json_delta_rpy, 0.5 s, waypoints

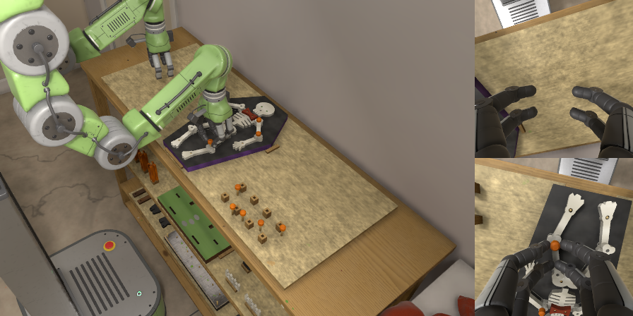R 463 -185 67, 0 0 -100, -21 98 0, 13, tips 18 -12 147, 18 17 146, -18 8 146, -18 -7 146. L 479 139 102, 0 0 -100, 29 96 1, 50, tips 19 33 132, 18 -33 132, -18 -33 132, -18 33 132. Base. Camera -20 -911 893, 42 55 -72, 80 -60 2

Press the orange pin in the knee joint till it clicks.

{"right": {"position": {"x": -1.6, "y": 1.2, "z": 20.0}, "rotation": {"roll": 0.1, "pitch": 0.2, "yaw": 0.4}, "grip": 0.10, "thumb": {"thumb_x": 0.0, "thumb_y": 0.8, "thumb_z": -0.4}, "index": {"index_x": 0.0, "index_y": 0.2, "index_z": -0.2}, "middle": {"middle_x": 0.0, "middle_y": -2.7, "middle_z": 0.0}, "ring": {"ring_x": 0.0, "ring_y": 3.6, "ring_z": -0.8}}, "left": {"position": {"x": -0.5, "y": -0.4, "z": 0.4}, "rotation": {"roll": 0.1, "pitch": 0.0, "yaw": 0.0}, "thumb": {"thumb_x": 0.0, "thumb_y": 0.1, "thumb_z": 0.9}, "index": {"index_x": 0.0, "index_y": -0.3, "index_z": 0.1}, "ring": {"ring_x": 0.0, "ring_y": -0.1, "ring_z": 0.0}}, "base": {"forward": 0.2, "left": -0.4, "turn_left": 0.0}}
